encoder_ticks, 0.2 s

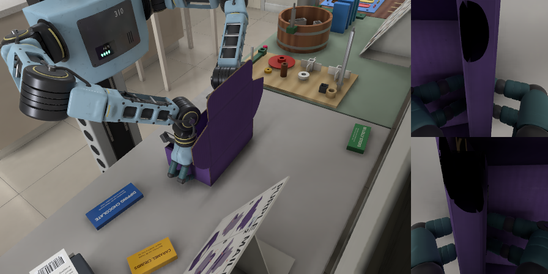R joints 98 23 -124 94 93 -65 -24, 462 -120 796, 1 -12 -99, -3 99 -12, 7, tips 19 -9 107, 19 15 106, -19 14 105, -19 -9 107. L joints 94 25 -119 93 -91 73 159, 461 129 799, 0 18 -98, -1 98 18, 12, tips 19 5 106, 19 -23 108, -19 -23 109, -19 5 107. Torso joints 658. Base. Camera 903 -520 1486, -49 55 -67, 79 61 -8
3161,2315,642,3114,3102,1305,1776,7,19,-9,107,19,15,106,-19,14,105,-19,-9,107,3118,2329,699,3105,1008,2875,3856,12,19,5,106,19,-23,108,-19,-23,109,-19,5,107,658,0,0,2048

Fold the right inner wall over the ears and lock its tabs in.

3143,2282,627,3081,3103,1299,1785,12,19,-14,109,19,15,109,-19,15,109,-19,-14,109,3113,2317,696,3091,1008,2879,3857,15,19,5,106,19,-27,111,-19,-25,111,-19,5,107,657,0,0,2048
